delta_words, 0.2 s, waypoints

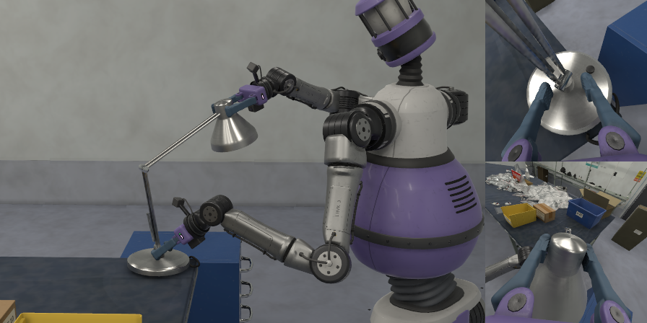R -51 301 1701, -77 29 -56, -58 4 82, 52. L -213 668 1589, -70 64 31, 40 0 92, 50. Camera 1468, 0 26 97, 100 0 0

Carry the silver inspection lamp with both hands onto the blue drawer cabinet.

R left 13 up 4 near 9 tipaway 1 tipright 2 close 10 L left 4 tipaway 0
